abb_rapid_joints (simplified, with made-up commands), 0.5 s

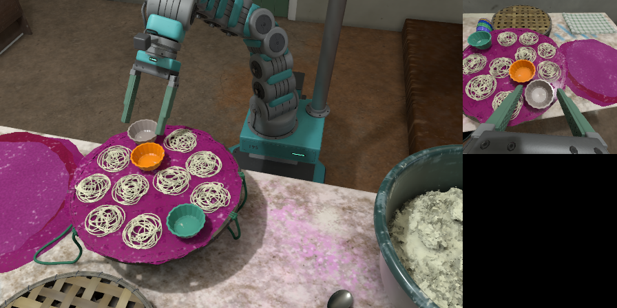R joints -47 -8 27 15 -88 30 -159, 578 -195 157, 64 -14 -75, -21 -98 0, 72. Torso joints 206. Camera 1105 135 703, -65 -18 -74, -25 97 -2
MoveAbsJ [-46.5,-8.0,26.8,15.1,-87.8,30.3,-158.5], v10, fine, tool0;
g_MoveTo 72.0;
Set_torso [206.2];

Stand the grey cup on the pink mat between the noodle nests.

MoveAbsJ [-53.1,-7.8,19.9,12.8,-81.0,33.6,-161.8], v200, fine, tool0;
g_MoveTo 80.0;
